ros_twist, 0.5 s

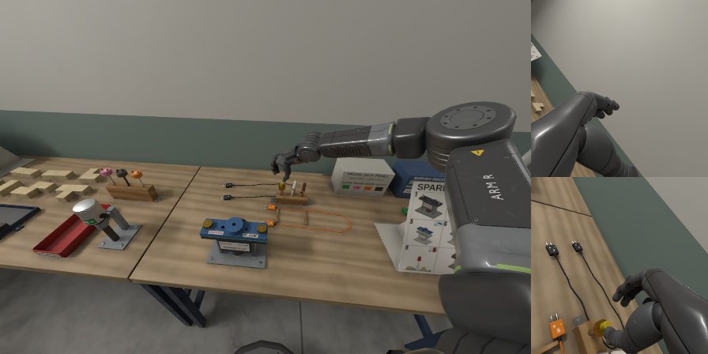R 611 -228 983, 10 2 -100, 94 32 10, 38, tips 15 20 124, 23 73 125, 6 73 125, -10 41 66, -21 39 59. L 332 185 1448, 71 -70 -8, -70 -68 -19, 96, tips 15 12 123, 21 -106 124, 4 -106 125, -13 -107 122, -28 -104 102. Base. Head -15 38. Camera 83 -22 1429, 75 -20 -63, -26 -97 1

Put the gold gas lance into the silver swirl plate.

right_twist: {linear: {x: 0.015, y: -0.025, z: -0.045}, angular: {x: -0.02, y: 0.13, z: 0.00}}
right_gripper: {position: 0.038}
right_thumb: {thumb_x: 0.000, thumb_y: 0.000, thumb_z: 0.000}
right_index: {index_x: 0.000, index_y: 0.000, index_z: 0.000}
right_middle: {middle_x: 0.000, middle_y: 0.000, middle_z: 0.000}
right_ring: {ring_x: 0.000, ring_y: 0.000, ring_z: 0.000}
right_little: {little_x: 0.000, little_y: 0.000, little_z: 0.000}
left_twist: {linear: {x: 0.002, y: -0.001, z: 0.000}, angular: {x: 0.00, y: 0.00, z: 0.00}}
left_gripper: {position: 0.096}
left_thumb: {thumb_x: 0.000, thumb_y: 0.000, thumb_z: 0.000}
left_index: {index_x: 0.000, index_y: 0.000, index_z: 0.000}
left_middle: {middle_x: 0.000, middle_y: 0.000, middle_z: 0.000}
left_ring: {ring_x: 0.000, ring_y: 0.000, ring_z: 0.000}
left_little: {little_x: 0.000, little_y: 0.000, little_z: 0.000}
cmd_vel: {linear: {x: 0.000, y: 0.000}, angular: {z: 0.000}}
head: {pan: 0.00, tilt: 0.00}
